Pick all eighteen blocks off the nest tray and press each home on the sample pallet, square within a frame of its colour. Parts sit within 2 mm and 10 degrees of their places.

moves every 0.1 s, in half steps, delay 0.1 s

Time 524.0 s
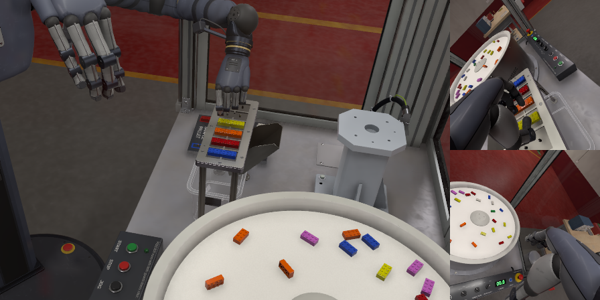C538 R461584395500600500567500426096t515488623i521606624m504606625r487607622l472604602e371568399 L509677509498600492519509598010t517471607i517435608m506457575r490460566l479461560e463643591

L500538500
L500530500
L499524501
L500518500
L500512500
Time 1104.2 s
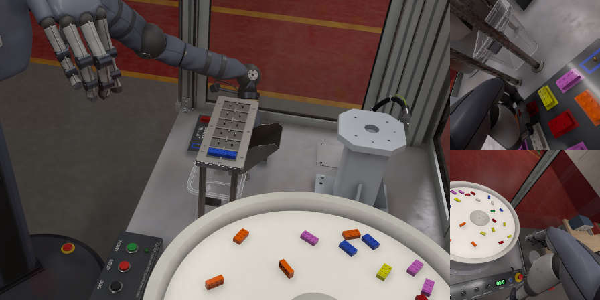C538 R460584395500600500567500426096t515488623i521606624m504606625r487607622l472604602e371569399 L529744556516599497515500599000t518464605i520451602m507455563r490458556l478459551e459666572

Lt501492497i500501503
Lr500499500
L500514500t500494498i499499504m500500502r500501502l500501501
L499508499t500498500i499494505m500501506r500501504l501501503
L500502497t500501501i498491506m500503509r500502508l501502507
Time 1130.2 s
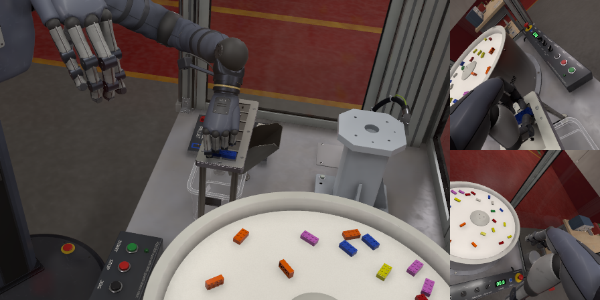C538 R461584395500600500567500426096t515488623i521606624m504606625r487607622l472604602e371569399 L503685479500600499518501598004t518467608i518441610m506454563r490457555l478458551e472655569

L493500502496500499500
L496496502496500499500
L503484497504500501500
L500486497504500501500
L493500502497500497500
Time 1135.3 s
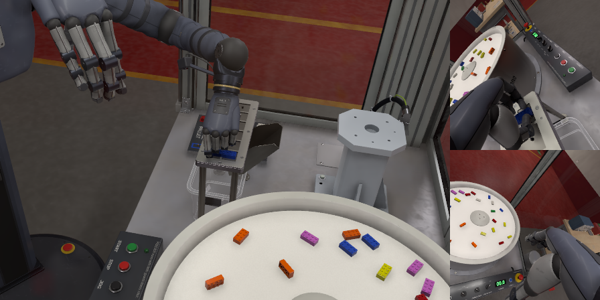C538 R461584395500600500567500426096t515488623i521606624m504606625r487607622l472604602e371569399 L503685479500600499519501598004t518467608i518441610m506454563r490457555l478458551e473653570

L493500502496500496500
L496498502496500496500
L503482497503500503500
L501486499503500503500
L493500502496500499500
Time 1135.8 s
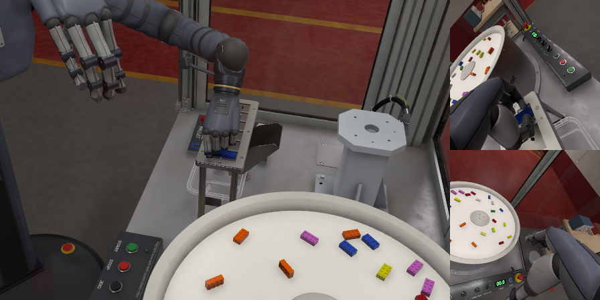C538 R461584395500600500567500426096t515488623i521606624m504606625r487607622l472604602e371569399 L503685479499600501519499598004t518467608i518442610m506454563r490457555l478458551e474653569

L496496502
L503482497503500500500
L500486497
L493500502497498497500
L496498502
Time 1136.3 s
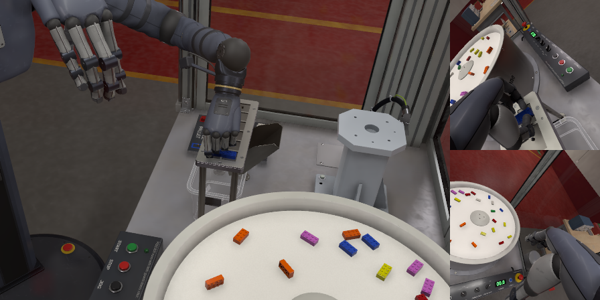C538 R461584395500600500567500426096t515488623i521606624m504606625r487607622l472604602e371569399 L503685479499600502519499598004t518467608i518442610m506454563r490457555l478458551e474653569

L503482497501500501500
L501486499
L493500502497500497500
L496498502
L503482497503500500500
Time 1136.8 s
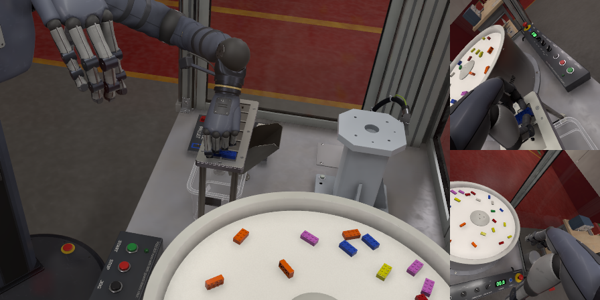C538 R461584395500600500567500426096t515488623i521606624m504606625r487607622l472604602e371569399 L503685479500600500519500598004t518467608i518442610m506454563r490457555l478458551e473653570

L500486497503500503500
L493500502496500499500
L496498502
L503482497503500500500
L500486497
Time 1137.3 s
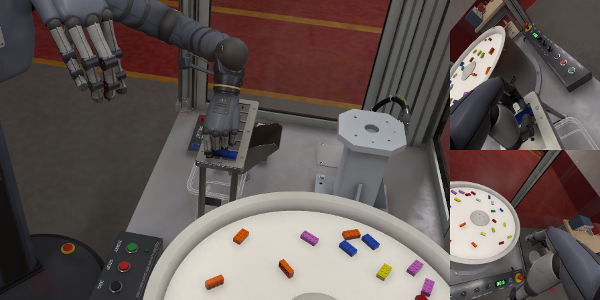C538 R461584395500600500567500426096t515488623i521606624m504606625r487607622l472604602e371569399 L503685479501600499519501598004t518467608i518441610m506454563r490457555l478458551e473653570

L493500502496500499500
L496498502496500499500
L503482497504500501500
L500486497504500501500
L493500502494498497500
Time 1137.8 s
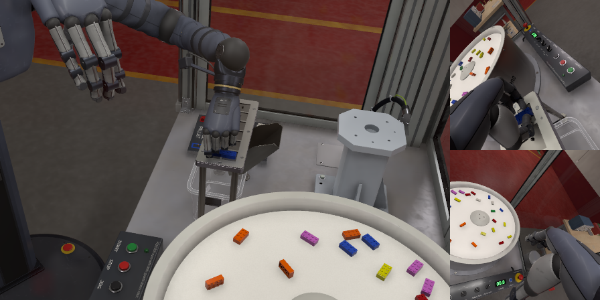C538 R461584395500600500567500426096t515488623i521606624m504606625r487607622l472604602e371569399 L503684479499600501519499598004t518467608i518442610m506454563r490457555l478458551e474653569

L496498502494498497500
L501482499503500500500
L500486497
L493500502496500499500
L496498502496500499500
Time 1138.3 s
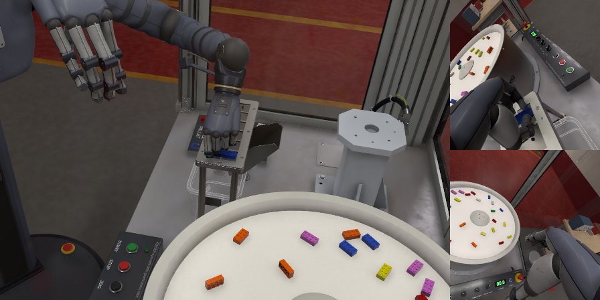C538 R461584395500600500567500426096t515488623i521606624m504606625r487607622l472604602e371569399 L503684479499600502519498598004t518467608i518442610m506454563r490457555l478458551e474652569

L503482497503500500500
L500486497
L493500502496500499500
L496498502
L501482499503500500500
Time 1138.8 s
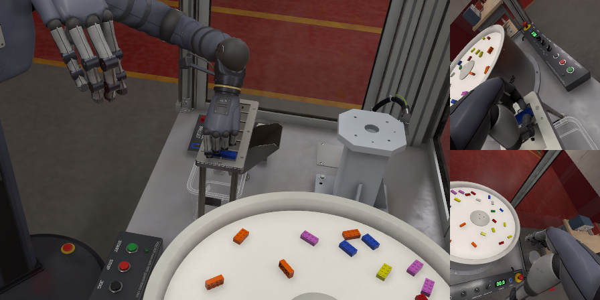C538 R461584395500600500567500426096t515488623i521606624m504606625r487607622l472604602e371569399 L503685479500600500519500598004t518467608i518442610m506454563r490457555l478458551e473652570

L500486497504500501500
L493500502496500499500
L496498502
L503482497503500500500
L500486497
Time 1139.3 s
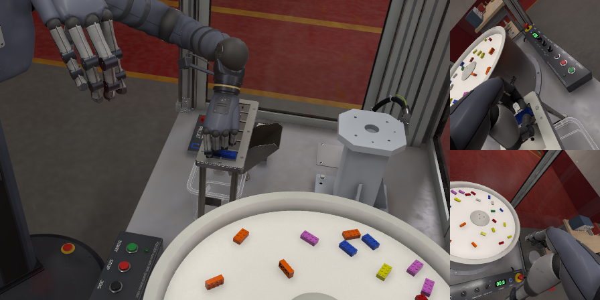C538 R461584395500600500567500426096t515488623i521606624m504606625r487607622l472604602e371569399 L503685479500600499519501598004t518467608i518441610m506454563r490457555l478458551e473653570

L493500502496500499500
L496498502496498499500
L501482499503500500500
L500486497
L493500502496500499500
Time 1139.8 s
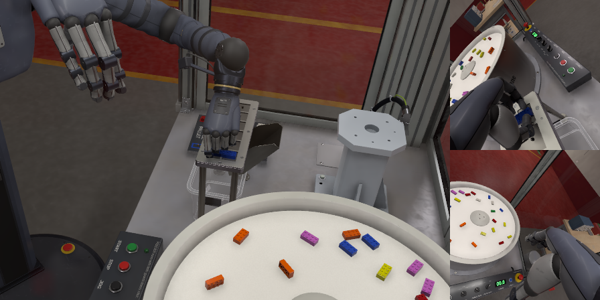C538 R461584395500600500567500426096t515488623i521606624m504606625r487607622l472604602e371569399 L503684479500600501519499598004t518467608i518442610m506454563r490457555l478458551e474652569

L496498502
L503482497503500500500
L500486497504500501500
L493500502496500499500
L496498502
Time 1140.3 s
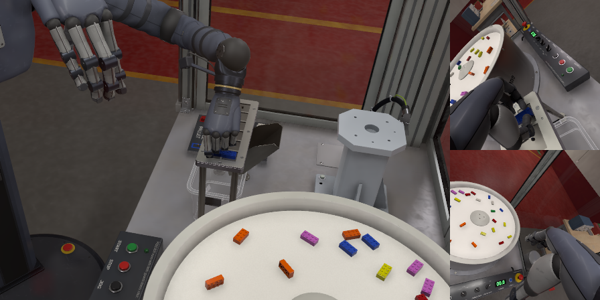C538 R461584395500600500567500426096t515488623i521606624m504606625r487607622l472604602e371569399 L503684479499600502519499598004t518467608i518442610m506454563r490457555l478458551e474652569

L501482499503500500500
L500486497
L493500502497500497500
L496498502496498499500
L503482497503500503500
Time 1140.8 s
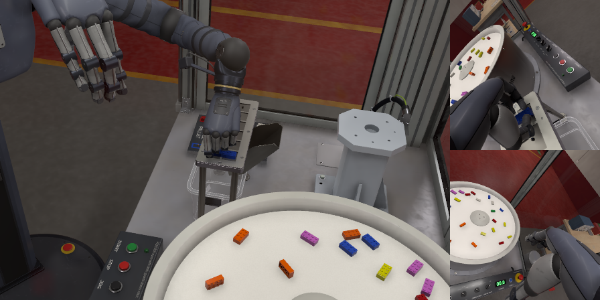C538 R461584395500600500567500426096t515488623i521606624m504606625r487607622l472604602e371569399 L503685479500600500519500598004t518467608i518442610m506454563r490457555l478458551e474652570

L500486497
L493500502496500496500
L495498503496498496500
L501482499503500500500
L504482496
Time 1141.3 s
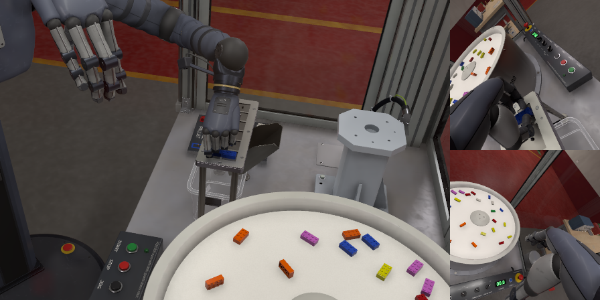C538 R461584395500600500567500426096t515488623i521606624m504606625r487607622l472604602e371569399 L503685479501600499518500598004t518467608i518441610m506454563r490457555l478458551e473652570

L501488499499500499500
L500492500
hold
L500492500
hold
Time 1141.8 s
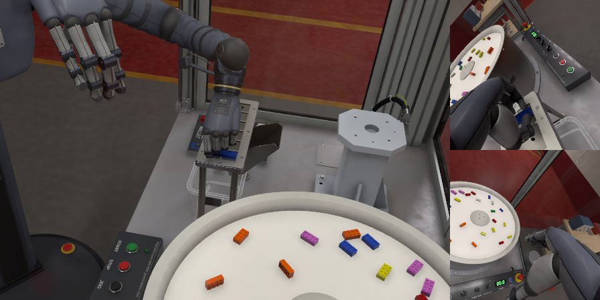C538 R461584395500600500567500426096t515488623i521606624m504606625r487607622l472604602e371569399 L503684479500600501519499598004t518467608i518442610m506454563r490457555l478458551e474652569

hold
L496496502497500500500
L492504503496500499500
L496498502500500500500
L503484497506500503500
L500486497
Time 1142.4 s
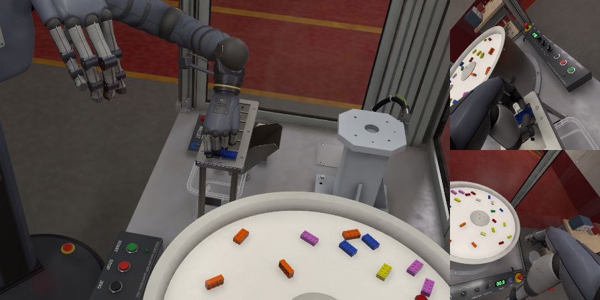C538 R461584395500600500567500426096t515488623i521606624m504606625r487607622l472604602e371569399 L503684479500600500519500598004t518467608i518442610m506454563r490457555l478458551e474652570

L493500502496498499500
L496498502
L501484499503500500500
L500486497
L493500502497500497500
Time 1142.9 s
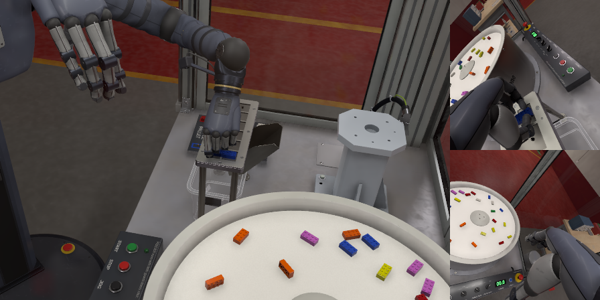C538 R461584395500600500567500426096t515488623i521606624m504606625r487607622l472604602e371569399 L503684479499600502519498598004t518467608i518442610m506454563r490457555l478458551e474652569

L496498502
L501484499501500501500
L501486499
L493500502496500499500
L496498502
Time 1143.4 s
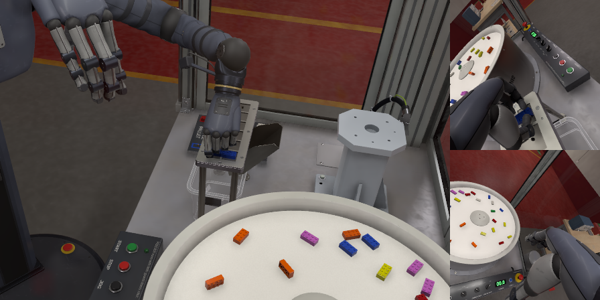C538 R461584395500600500567500426096t515488623i521606624m504606625r487607622l472604602e371569399 L503684479499600501519499598004t518467608i518442610m506454563r490457555l478458551e474652569

L503484497503500500500
L500486497
L493500502497500497500
L496498502496500499500
L501484499503500503500
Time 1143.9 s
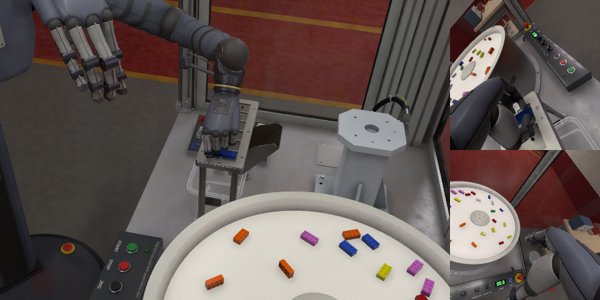C538 R461584395500600500567500426096t515488623i521606624m504606625r487607622l472604602e371569399 L503685479501600499519501598004t518467608i518441610m506454563r490457555l478458551e474652570

L501486499504500501500
L493500502497500497500
L496498502
L503484497501500501500
L500486497
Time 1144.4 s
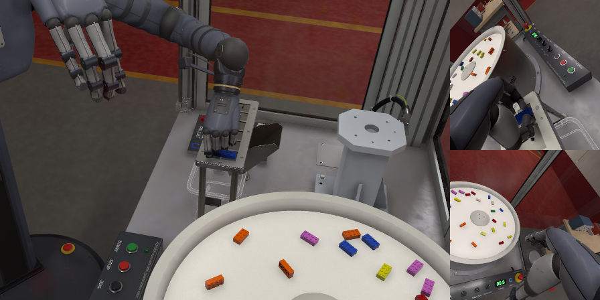C538 R461584395500600500567500426096t515488623i521606624m504606625r487607622l472604602e371569399 L503684479500600500519500598004t518467608i518442610m506454563r490457555l478458551e474651570

L493500502497500497500
L496498502
L501484499503500500500
L501486499
L493500502496498499500
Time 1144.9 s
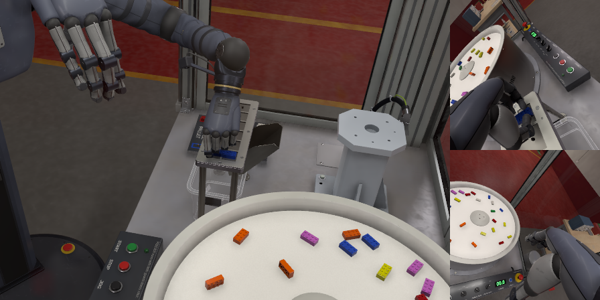C538 R461584395500600500567500426096t515488623i521606624m504606625r487607622l472604602e371569399 L503684479499600502519498598004t518467608i518442610m506454563r490457555l478458551e474651570

L496498502
L503484497503500500500
L500486497
L493500502496500499500
L496498502496500499500
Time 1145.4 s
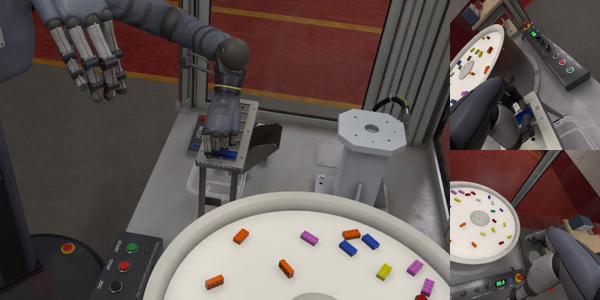C538 R461584395500600500567500426096t515488623i521606624m504606625r487607622l472604602e371569399 L503684479500600501519499598004t518467608i518442610m506454563r490457555l478458551e475651570

L501484499503500500500
L500486497
L493500502496500499500
L496498502496500499500
L503484497503500500500
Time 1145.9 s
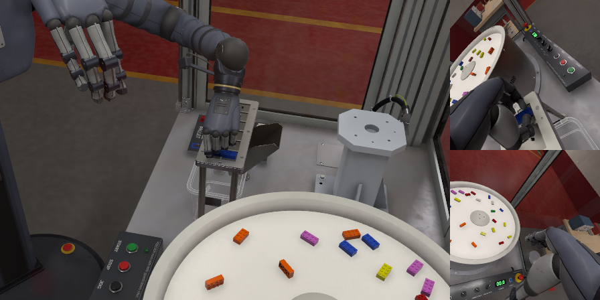C538 R461584395500600500567500426096t515488623i521606624m504606625r487607622l472604602e371569399 L503684479500600499519501598004t518467608i518441610m506454563r490457555l478458551e474651571

L500486497
L493500502496500499500
L496498502
L501484499501500501500
L500486497
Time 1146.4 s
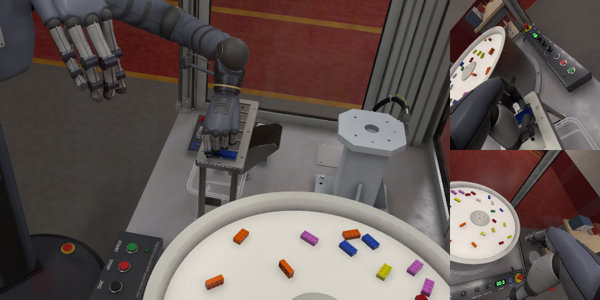C538 R461584395500600500567500426096t515488623i521606624m504606625r487607622l472604602e371569399 L503684479500600499519501598004t518467608i518442610m506454563r490457555l478458551e474651571

L493500502497498497500
L496498502
L503484497503500500500
L500486497
L493500502496500499500
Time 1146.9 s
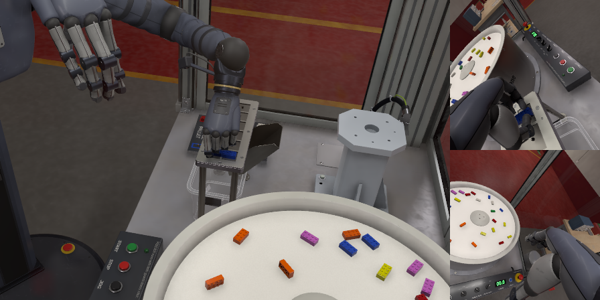C538 R461584395500600500567500426096t515488623i521606624m504606625r487607622l472604602e371569399 L503684479500600502519498598004t518467608i518442610m506454563r490457555l478458551e474651570

L496498502496500499500
L503484497504500501500
L500486497504500501500
L493500502494500497500
L496498502494500497500
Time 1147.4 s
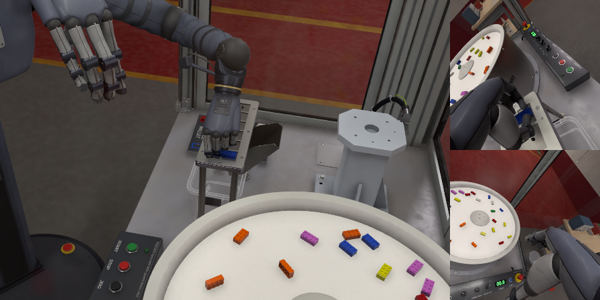C538 R461584395500600500567500426096t515488623i521606624m504606625r487607622l472604602e371569399 L503684479500600501519499598004t518467608i518442610m506454563r490457555l478458551e475651570

L501484499503500500500
L500486497504500501500
L493500502496500499500
L496498502496500499500
L503484497501500501500
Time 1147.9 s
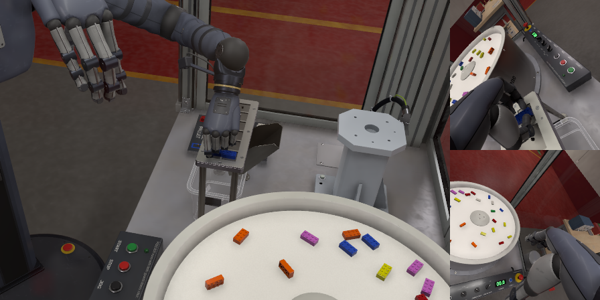C538 R461584395500600500567500426096t515488623i521606624m504606625r487607622l472604602e371569399 L503684479501600499519501598004t518467608i518441610m506454563r490457555l478458551e474651571

L500486497
L493500502497498497500
L496498502
L501484499503500500500
L501486499
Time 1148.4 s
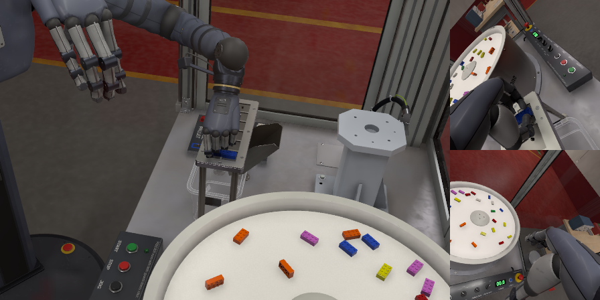C538 R461584395500600500567500426096t515488623i521606624m504606625r487607622l472604602e371569399 L503684479501600500518500598004t518467608i518442610m506454563r490457555l478458551e474651571

L493500502496500499500
L496498502496500499500
L503484497503500503500
L500486497504500501500
L493500502496500496500
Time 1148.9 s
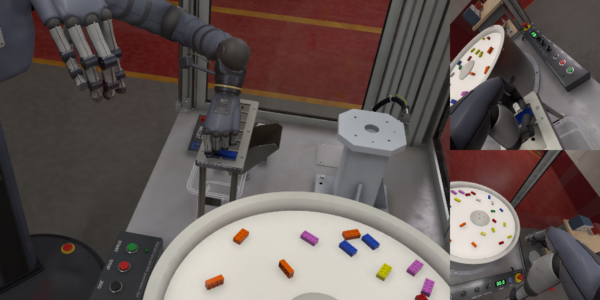C538 R461584395500600500567500426096t515488623i521606624m504606625r487607622l472604602e371569399 L503684479499600502519498598004t518467608i518442610m506454563r490457555l478458551e475650570

L496498502494500497500
L501484499501500501500
L500486497
L493500502497500497500
L496498502
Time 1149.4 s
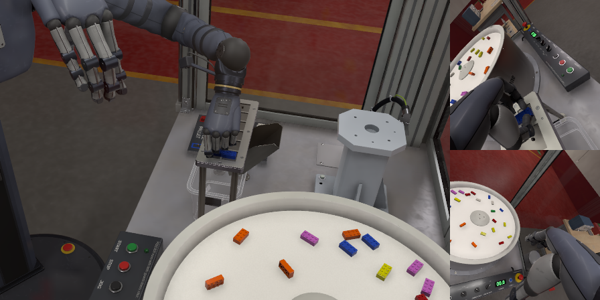C538 R461584395500600500567500426096t515488623i521606624m504606625r487607622l472604602e371569399 L503684479500600501519499598004t518467608i518442610m506454563r490457555l478458551e475650570

L503484497503500503500
L504482496
L501488499499500499500
L500492500
hold
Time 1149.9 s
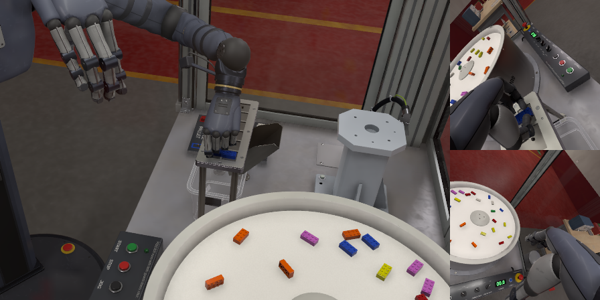C538 R461584395500600500567500426096t515488623i521606624m504606625r487607622l472604602e371569399 L503684479499600501519499598004t518467608i518442610m506454563r490457555l478458551e475650570

L500492500
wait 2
L496496502499498499500
L492504503496498499500
L496498502499500499500
L503484497506502503500
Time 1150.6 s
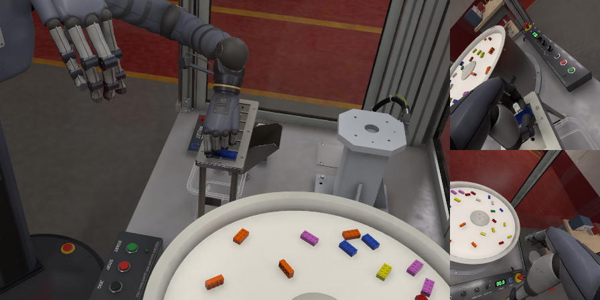C538 R461584395500600500567500426096t515488623i521606624m504606625r487607622l472604602e371569399 L503684479501600499518501598004t518467608i518442610m506454563r490457555l478458551e474650571

L500486497504500501500
L493500502496498499500
L496498502
L503484497503500503500
L500486497504502501500
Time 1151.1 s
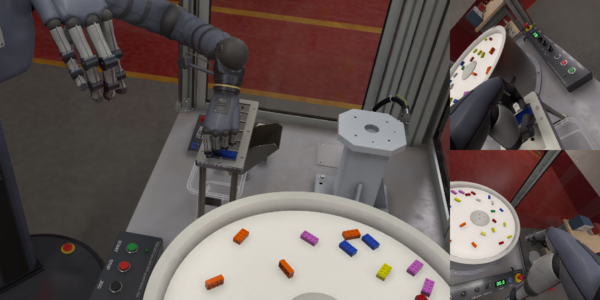C538 R461584395500600500567500426096t515488623i521606624m504606625r487607622l472604602e371569399 L503684479500600499518501598004t518467608i518441610m506454563r490457555l478458551e474650571

L493500502497500497500t503477484i506523482
L495498503
L503484500501500501500
L501488499
L495502503497498497500
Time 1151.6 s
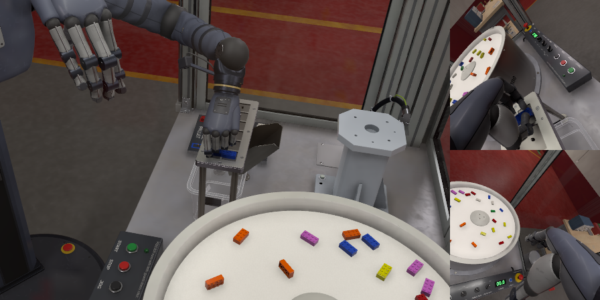C538 R461584395500600500567500426096t515488623i521606624m504606625r487607622l472604602e371569399 L503684479499600500519500598000t517464607i518442610m506454563r490457555l478458551e475650570

L495498503497498497500
L501488501504500501500t502484490i504518487
L506490500i504518488
L500506500500500500500
L496512502t503483489i504518487
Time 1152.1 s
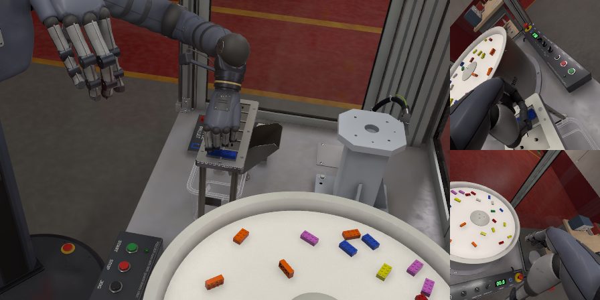C538 R460584395500600500567500426096t515488623i521606624m504606625r487607622l472604602e371569399 L503682479500600501519499598000t518457604i519449606m506454563r490457555l478458551e476649570

Li504518486
hold
L499490501497500500500t502484489i504516487m500501501r500500501
L500466503487500502500t501494496i502506494m500500502r500502504l501501502
L502454504485500502500t499508501i499492499m500501505r500503508l501502505
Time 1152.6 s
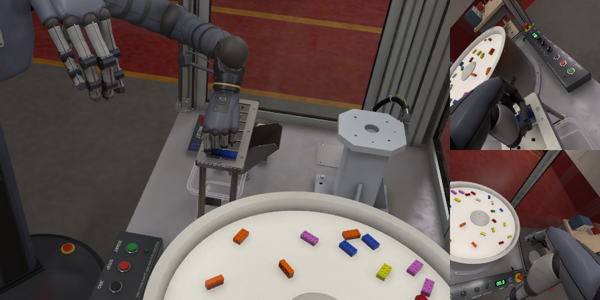C538 R461584395500600500567500426096t515488623i521606624m504606625r487607622l472604602e371569399 L503683479500600499519501598000t518457604i519449607m506455563r490457556l478458551e475650571

L500470503490500502500t499516502i498484501m500501510r500502505
L499490501t499516503l500501503
Li499491502r500500502l500500502
Lt500503501i500498501m500500502l500500502
L500508500t501500500r500500502
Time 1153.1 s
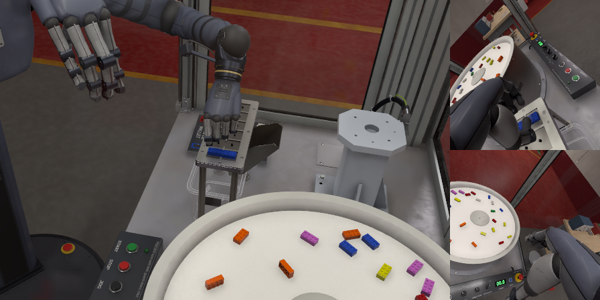C538 R461584395500600500567500426096t515488623i521606624m504606625r487607622l472604602e371569399 L503677479499600492519508598013t517473606i517433608m506456573r490459562l478461556e474648573

L500526500t500499500i500501500r500500502l500500502
L500540500t500499500r500500502
L500538500t500499500
L501528499
L500522500
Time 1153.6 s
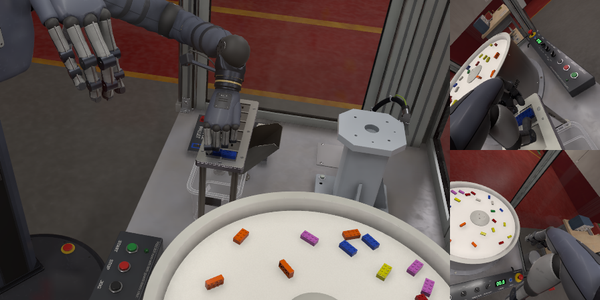C538 R461584395500600500567500426096t515488623i521606624m504606625r487607622l472604602e371569399 L503683479498600492518508598012t517472606i517434608m506456574r490460566l478461559e472651573

L500516500t500499500i500501499
L500508500
Li500501500
Lt500500501
hold
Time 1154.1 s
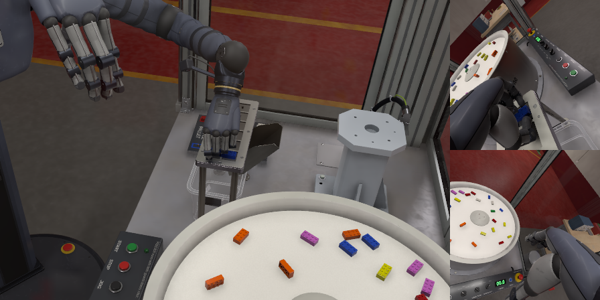C538 R460584395500600500567500426096t515488623i521606624m504606625r487607622l472604602e371569399 L503686479499600492518508598011t517471605i517434608m507456574r490460566l478461559e472652573

Lt500496501i501505500
hold
Li501505500
Li500500499
Lt499501500i500502499
